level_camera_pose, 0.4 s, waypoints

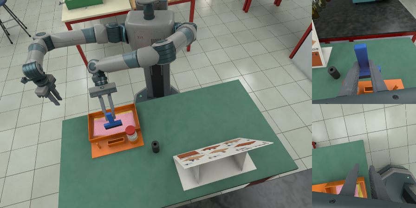R -639 888 667, 0 100 0, 8 0 100, 26. L -277 806 491, 21 61 -76, -95 -4 -30, 25. Base. Camera 1096, -5 82 57, 100 6 0
R340722417500600500508500600026 L431701373521561424405496470025 B500500500

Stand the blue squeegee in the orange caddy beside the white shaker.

L422725371520558421403500476015
